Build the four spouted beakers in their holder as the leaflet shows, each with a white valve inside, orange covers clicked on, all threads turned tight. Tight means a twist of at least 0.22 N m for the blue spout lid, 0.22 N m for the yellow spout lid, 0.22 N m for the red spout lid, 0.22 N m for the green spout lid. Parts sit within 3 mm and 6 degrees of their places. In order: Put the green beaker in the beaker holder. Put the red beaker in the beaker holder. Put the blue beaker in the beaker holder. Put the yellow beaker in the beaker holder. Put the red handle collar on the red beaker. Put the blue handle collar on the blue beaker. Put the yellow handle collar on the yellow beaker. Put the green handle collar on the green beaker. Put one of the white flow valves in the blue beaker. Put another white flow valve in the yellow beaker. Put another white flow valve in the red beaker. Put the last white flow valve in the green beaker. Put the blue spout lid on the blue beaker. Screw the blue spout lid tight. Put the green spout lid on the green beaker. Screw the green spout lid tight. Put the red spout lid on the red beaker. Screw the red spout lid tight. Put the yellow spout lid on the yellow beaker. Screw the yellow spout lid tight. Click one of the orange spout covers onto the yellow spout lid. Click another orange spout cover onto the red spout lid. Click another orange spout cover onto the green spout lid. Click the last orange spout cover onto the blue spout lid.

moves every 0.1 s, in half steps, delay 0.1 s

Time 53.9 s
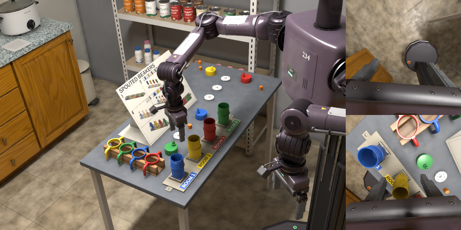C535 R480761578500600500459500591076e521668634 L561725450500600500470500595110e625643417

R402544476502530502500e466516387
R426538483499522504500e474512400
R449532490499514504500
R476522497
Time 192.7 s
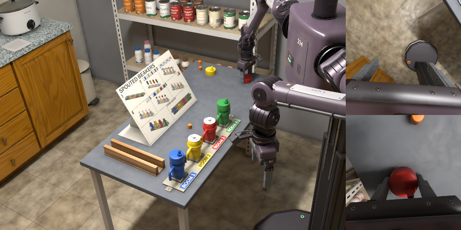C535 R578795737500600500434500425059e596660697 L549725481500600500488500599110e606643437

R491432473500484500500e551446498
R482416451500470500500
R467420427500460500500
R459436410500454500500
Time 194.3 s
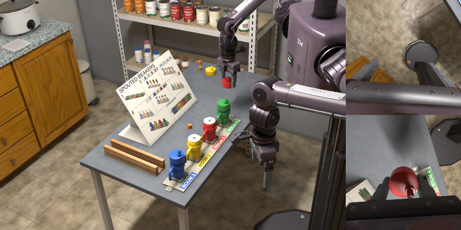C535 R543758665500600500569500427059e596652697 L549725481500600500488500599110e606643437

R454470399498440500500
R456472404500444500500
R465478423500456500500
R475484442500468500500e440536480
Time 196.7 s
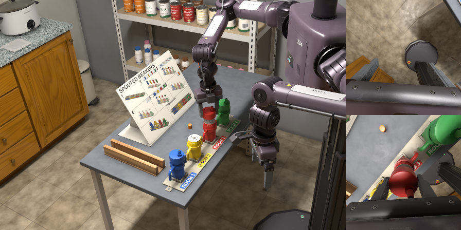C535 R518760611500600500597500523059e546665674 L549725481500600500488500599110e606643437

R503526504
R503530504
R504528502
R504524501
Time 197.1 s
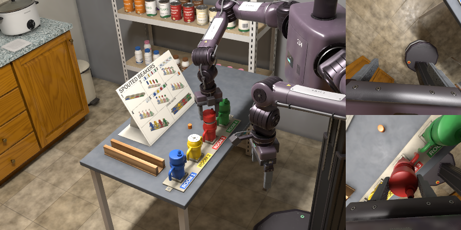C535 R518766612500600500597500523059e546668673 L549725481500600500488500599110e606643437

R502518500
R502508500
hold
R502504502
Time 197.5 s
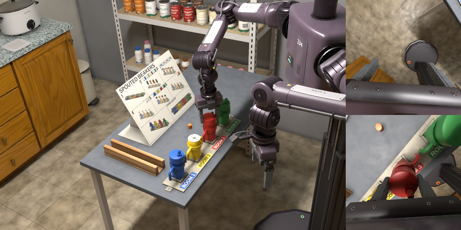C535 R518768612500600500597500523059e546669673 L549725481500600500488500599110e606643437

hold
R502504502500502500500
R502504502500508500500
R502504502500518500500
R502504502498538500500
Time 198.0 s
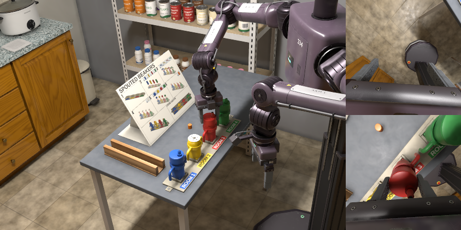C535 R518768612500600500598500520059e546669673 L549725481500600500488500599110e606643437

R502504502498560500500
R502504502500584500500
R502504502500602500500
R502504502500610500500
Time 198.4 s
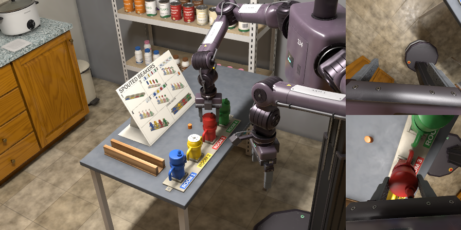C535 R518769612500600500598500478059e547671673 L549725481500600500488500599110e606643437

R502504502500612502500e502512498
R502504502500614502500
R502504502500612500500
R502504502500612500500
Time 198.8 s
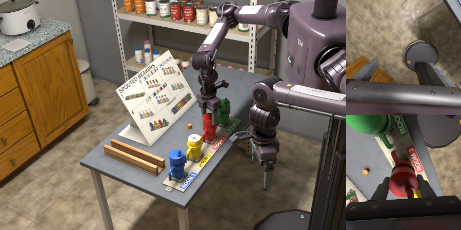C535 R518769612500600500540500408059e548674674 L549725481500600500488500599110e606643437

R502504502500612502500
R502504502500614502500e502508498
R500504502500614500500
R500504502500612500500
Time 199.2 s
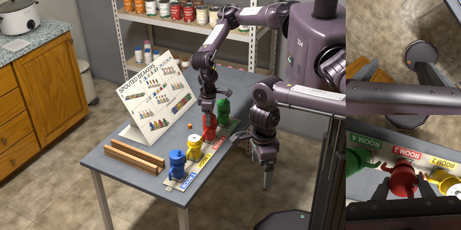C535 R518769612500600500468500405059e549676674 L549725481500600500488500599110e606643437

R502504502500612502500
R501504504500614502500e498500498
R501504504500612500500
R502504502500612500500e497502496
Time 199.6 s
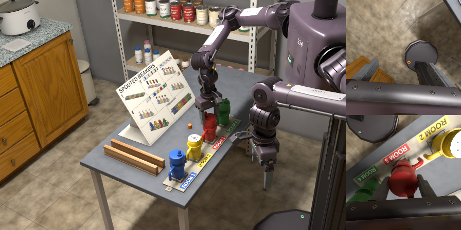C535 R518769612500600500404500471059e549677674 L549725481500600500488500599110e606643437

R502504502500614500500
R502504502500614500500e495496495
R502504502500612500500
R502504502500612500500
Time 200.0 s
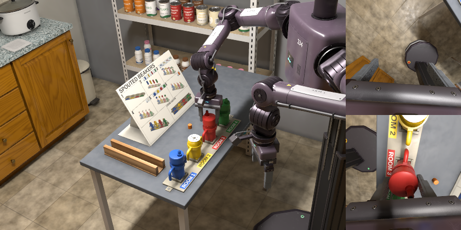C535 R518769612500600500415500552059e549677674 L549725481500600500488500599110e606643437

R502504502500612500500e501510496
R502504502500614500500e494494497
R502504502500610500500
R502504502500590500500
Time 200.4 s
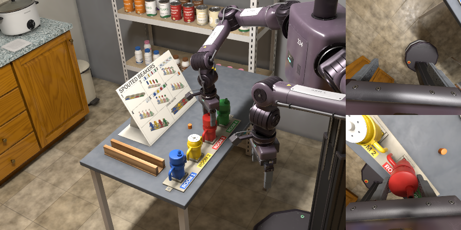C535 R518769612500600500472500596059e549677674 L549725481500600500488500599110e606643437

R504504502500568500510
R504504502500538500500
hold
R502504502500502500500
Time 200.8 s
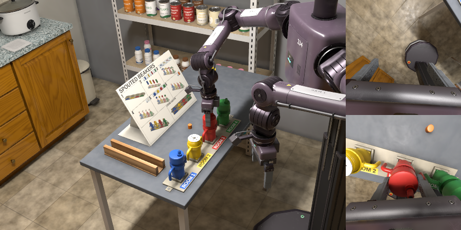C535 R518769612500600500522500597059e550678674 L549725481500600500488500599110e606643437

hold
hold
R502498500500496500500
R502498500500470500500e494492497
